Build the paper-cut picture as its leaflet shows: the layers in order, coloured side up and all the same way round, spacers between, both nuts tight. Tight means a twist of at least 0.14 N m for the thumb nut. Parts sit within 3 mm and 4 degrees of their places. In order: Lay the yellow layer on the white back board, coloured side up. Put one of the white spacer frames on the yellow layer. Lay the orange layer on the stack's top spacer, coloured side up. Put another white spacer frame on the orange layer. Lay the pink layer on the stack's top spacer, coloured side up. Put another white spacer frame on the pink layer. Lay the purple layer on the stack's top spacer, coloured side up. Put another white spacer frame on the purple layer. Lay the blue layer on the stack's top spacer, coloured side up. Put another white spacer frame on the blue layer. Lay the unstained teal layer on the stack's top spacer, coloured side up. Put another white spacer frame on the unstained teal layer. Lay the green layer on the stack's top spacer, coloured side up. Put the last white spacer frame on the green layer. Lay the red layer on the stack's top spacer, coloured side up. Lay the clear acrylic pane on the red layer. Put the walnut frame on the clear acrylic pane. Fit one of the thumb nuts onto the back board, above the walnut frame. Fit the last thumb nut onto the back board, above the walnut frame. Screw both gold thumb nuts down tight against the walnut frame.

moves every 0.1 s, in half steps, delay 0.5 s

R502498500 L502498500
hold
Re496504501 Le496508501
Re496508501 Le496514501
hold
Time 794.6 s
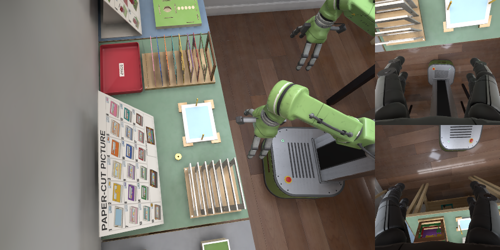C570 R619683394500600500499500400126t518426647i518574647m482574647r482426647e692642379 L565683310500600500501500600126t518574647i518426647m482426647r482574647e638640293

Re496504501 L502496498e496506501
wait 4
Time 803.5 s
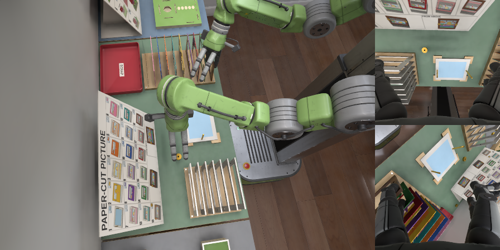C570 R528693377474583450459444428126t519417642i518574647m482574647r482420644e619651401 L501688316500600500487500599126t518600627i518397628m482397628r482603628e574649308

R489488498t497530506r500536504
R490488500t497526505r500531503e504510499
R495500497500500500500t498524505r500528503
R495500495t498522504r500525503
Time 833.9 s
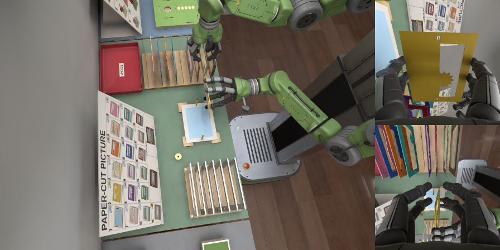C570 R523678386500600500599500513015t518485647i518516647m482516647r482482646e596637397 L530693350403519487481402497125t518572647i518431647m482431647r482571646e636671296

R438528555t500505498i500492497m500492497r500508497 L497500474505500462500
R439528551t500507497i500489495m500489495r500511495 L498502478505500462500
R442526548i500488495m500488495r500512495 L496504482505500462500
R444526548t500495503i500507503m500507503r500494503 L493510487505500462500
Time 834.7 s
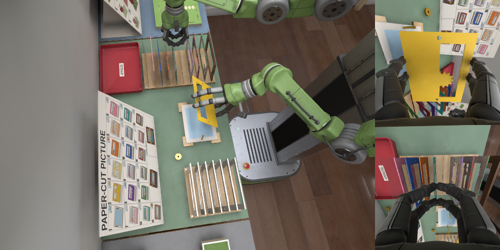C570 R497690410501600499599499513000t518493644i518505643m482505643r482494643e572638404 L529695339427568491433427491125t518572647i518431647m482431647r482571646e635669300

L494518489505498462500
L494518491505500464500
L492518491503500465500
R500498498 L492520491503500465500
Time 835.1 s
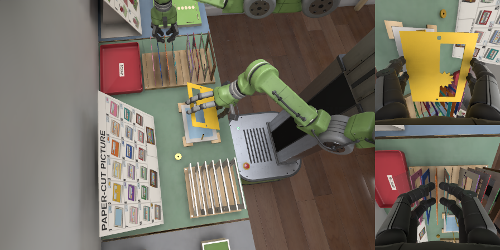C570 R489694416501600499599499513008t518488647i518512646m482512646r482488646e565636407 L527700338449586494415449489125t518572647i518431647m482431647r482571646e624668307

L495524493504500467500i500529504m500529504r500465505
L497528496504500469500
L500526498504500477500
L502516498503500485500
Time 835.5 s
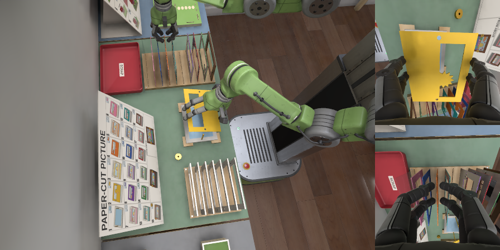C570 R489694416500600500599500513008t518488647i518512647m482513646r482488646e566637407 L526704336471596496405471487125t518572647i518431647m482431647r482571646e614666310

L504508497
L502502498
L502500498500500500500
hold
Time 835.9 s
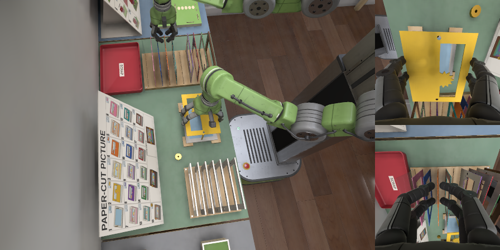C570 R489694416500600500599500513008t518488647i518512647m482513646r482488646e566637407 L525711335497600499401497487125t518572647i518431647m482431647r482571646e600662313

L502498500
L502498500
hold
hold
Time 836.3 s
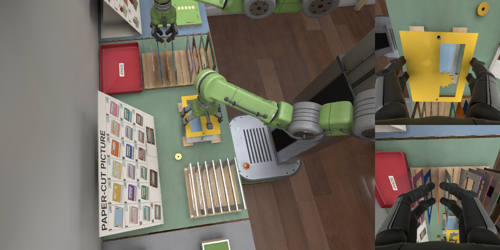C570 R489694416500600500599500513008t518488647i518512647m482513646r482488646e566637407 L525712335500600500401500487125t518572647i518431647m482431647r482571646e599661313

hold
R502498498 L504502497498498500500
L504506497496498501500
L502512498496500501500
L502516500496500501500
L504522499
L504530497t500484504i500528504r500464505
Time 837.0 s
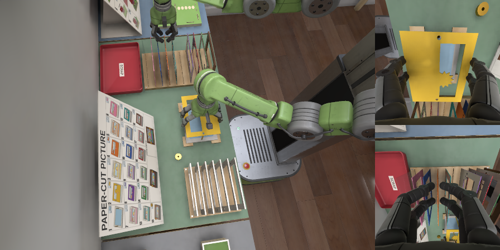C570 R489694416500600500599500513008t518488647i518512647m482513646r482488646e566637407 L526712335500600499401500487125t518572647i518431647m482431647r482571646e599661313

L502540498
L502548500
L502546500
L504540497
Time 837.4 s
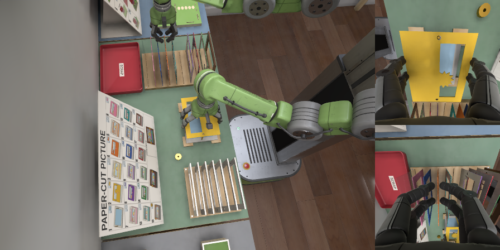C570 R489694416500600500599500513008t518488647i518512647m482513646r482488646e566637407 L526716335500600497401500486125t518572647i518431647m482431647r482571646e599662313

L502528498
L502516498t500488503i500521504m500521504r500473505
L504506499t500496501i500507502m500507502r500491503
Lt500501500i500499500m500499500r500501500
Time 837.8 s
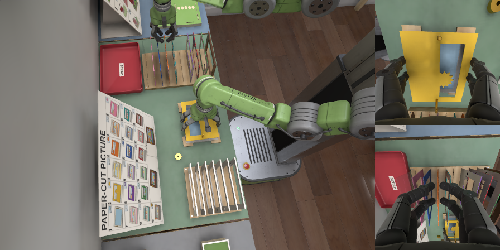C570 R489694416500600500599500513008t518488647i518512647m482513646r482488646e566637407 L526725335500600496401500486125t518572647i518431647m482431647r482571646e599662313

Lt500501500i500499500m500499500r500501500
Lt500502500i500498500m500498500r500501500
Lt500502499i500498500m500498500r500502500
Lt500505497i500494498m500494498r500506498
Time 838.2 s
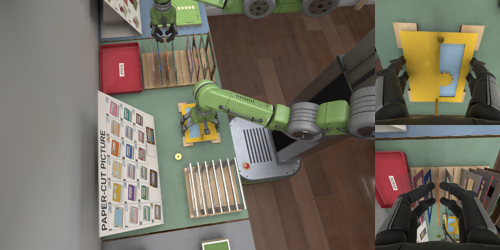C570 R489694416500600500599500513008t518488647i518512647m482513646r482488646e566637407 L526730335500600497401499486125t518572647i518431647m482431647r482571646e599663313

Li500493498m500494498
Lm500495498
Li500497499
hold
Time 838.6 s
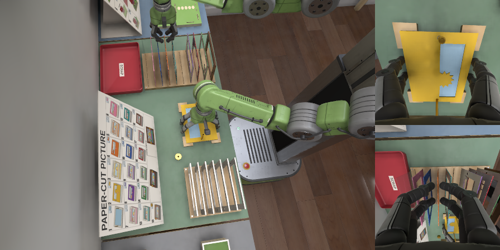C570 R489694416500600500599500513008t518488647i518512647m482513646r482488646e565637407 L526730335500600497401499486126t518575646i518428646m482428646r482574645e600663313

Lr500499500
hold
hold
Lr500501500
Lr500501500
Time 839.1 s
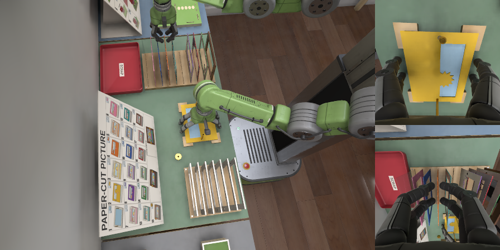C570 R489694416500600500599500513008t518488647i518512647m482513646r482488646e566637407 L526730335500600497401499486126t518579644i518421644m482422644r482579644e600663313

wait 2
L502494498502500500500
L502486498t500497502i500506502m500503501r500497502
L501468494504502501500t500491503i500511502m500508502r500491503
L500450488506502501500t500488503i500513502m500511503r500487503
L499436474t500490501i500510500m500510501r500488501
L496428460t500495500i500511500m500512500r500489500
L492428451t500498500i500512500m500512500r500489500
L489430443t500494500i500513500m500512500r500488500
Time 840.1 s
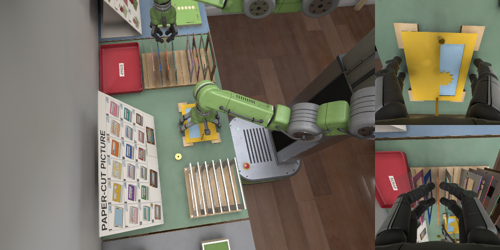C570 R489694416500600500599500513008t518488647i518512647m482513646r482488646e566637407 L526728335500600498401500486126t518578645i518424645m482423645r482578645e600663313

L487432435t500491500i500513500m500513500r500488500
L486430431500500498500t500490500i500512500m500512500r500489500
L488430429t500491500i500513500m500512500r500488500
L487438427t500491500i500512500m500512500r500488500
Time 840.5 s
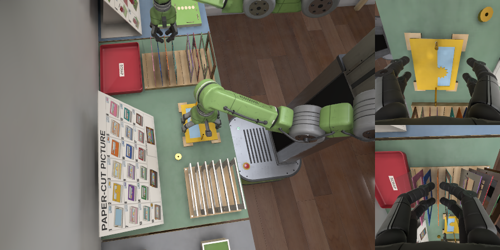C570 R489694416500600500599500513008t518488647i518512647m482513646r482488646e566637407 L525714329499600501401499487111t518566647i518439646m482438646r482562647e600662310

L489454427t500491500i500512500m500512500r500488500
L491472426t500490500i500512500m500512500r500488500
Re496500501 L493490426t500490500i500512500m500512500r500488500e489478476
L493500426t500491500i500512500m500512500r500488500
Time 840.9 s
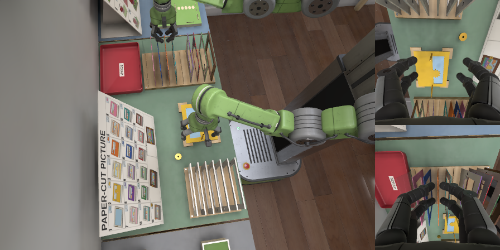C570 R489694416500600500599500513008t518488647i518512647m482513646r482488646e565637407 L522699315499600501401499487085t518556647i518455646m482453646r482548647e596657306

L494504428t500488500i500512500m500512500r500488500
L494504430t500488500i500512500m500512500r500487500
L494502430t500488500i500505500m500512500r500488500
L496504427t500488500i500505500m500505500r500494500
